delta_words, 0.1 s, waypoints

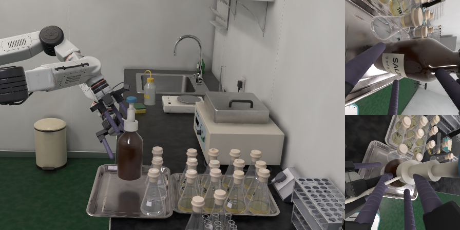R -148 590 1537, 58 80 -18, 76 -60 -25, 59. L -143 699 1559, 47 51 -72, 29 -86 -42, 104. Camera 1643, 2 33 94, 100 -5 0

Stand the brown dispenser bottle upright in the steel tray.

R right 6 down 21 near 42 cw 5 tipleft 1 close 14 L right 9 down 20 near 43 cw 5 tipright 1 close 20
